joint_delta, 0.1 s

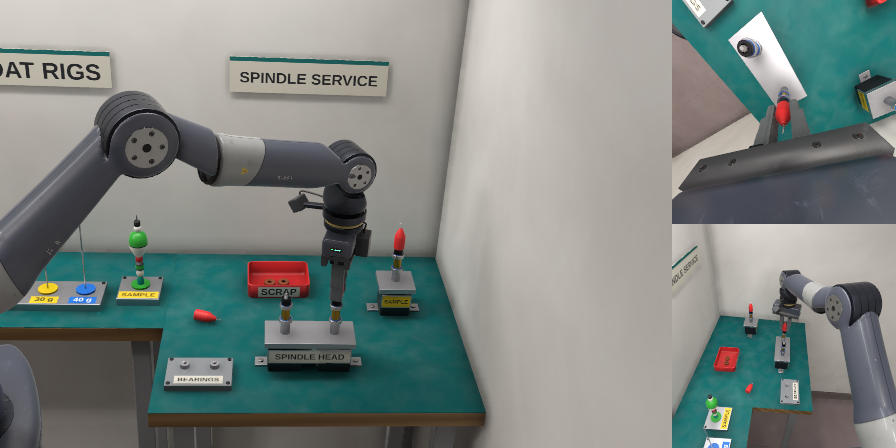R joints -5 56 46 0 79 -143, 664 54 153, -1 0 -100, 53 85 -1, 19. Torso joints 490. Base. Camera 186 -1042 921, 34 81 -48, 93 -36 6

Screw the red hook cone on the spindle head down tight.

R499502500499498778481 B500500500
